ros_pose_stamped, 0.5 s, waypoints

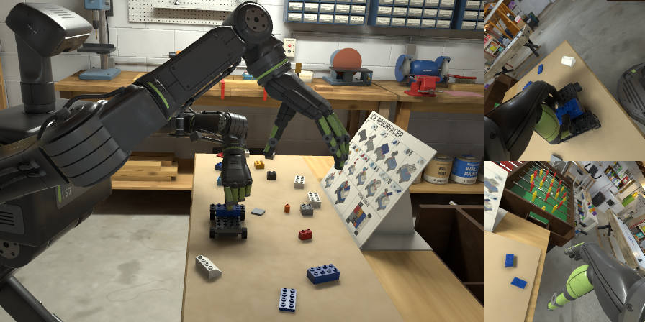R 584 -82 336, 0 0 -100, 100 0 0, 96, tips 15 -12 123, 21 106 124, 4 106 125, -13 107 122, -28 104 102. L 380 231 63, 1 0 -100, -35 94 -1, 9, tips 17 -30 107, 18 -63 108, 6 -45 63, -10 -43 56, -22 -42 51. Base. Camera 640 -781 563, -21 92 -33, 97 24 5
right_pose: {position: {x: 0.5842, y: -0.0820, z: 0.3355}, orientation: {x: -0.707, y: -0.707, z: 0.001, w: 0.000}}
right_gripper: {position: 0.0960}
right_thumb: {thumb_x: 0.0149, thumb_y: -0.0120, thumb_z: 0.1231}
right_index: {index_x: 0.0211, index_y: 0.1056, index_z: 0.1242}
right_middle: {middle_x: 0.0039, middle_y: 0.1063, middle_z: 0.1253}
right_ring: {ring_x: -0.0125, ring_y: 0.1067, ring_z: 0.1216}
right_little: {little_x: -0.0282, little_y: 0.1044, little_z: 0.1022}
left_pose: {position: {x: 0.3798, y: 0.2306, z: 0.0634}, orientation: {x: -0.177, y: 0.984, z: -0.002, w: 0.003}}
left_gripper: {position: 0.0090}
left_thumb: {thumb_x: 0.0173, thumb_y: -0.0301, thumb_z: 0.1066}
left_index: {index_x: 0.0178, index_y: -0.0627, index_z: 0.1076}
left_middle: {middle_x: 0.0060, middle_y: -0.0454, middle_z: 0.0628}
left_ring: {ring_x: -0.0098, ring_y: -0.0429, ring_z: 0.0561}
left_little: {little_x: -0.0220, little_y: -0.0417, little_z: 0.0514}
base: {forward: 0.0000, left: 0.0000, turn_left: 0.000}

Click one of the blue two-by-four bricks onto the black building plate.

right_pose: {position: {x: 0.5830, y: -0.0827, z: 0.3361}, orientation: {x: -0.707, y: -0.707, z: 0.001, w: 0.000}}
left_pose: {position: {x: 0.3790, y: 0.2304, z: 0.0405}, orientation: {x: -0.178, y: 0.984, z: 0.000, w: 0.002}}
left_gripper: {position: 0.0000}
left_thumb: {thumb_x: 0.0174, thumb_y: -0.0370, thumb_z: 0.1036}
left_index: {index_x: 0.0189, index_y: -0.0548, index_z: 0.1045}
left_middle: {middle_x: 0.0060, middle_y: -0.0454, middle_z: 0.0627}
left_ring: {ring_x: -0.0098, ring_y: -0.0430, ring_z: 0.0558}
left_little: {little_x: -0.0220, little_y: -0.0417, little_z: 0.0504}
base: {forward: -0.0001, left: 0.0001, turn_left: 0.000}
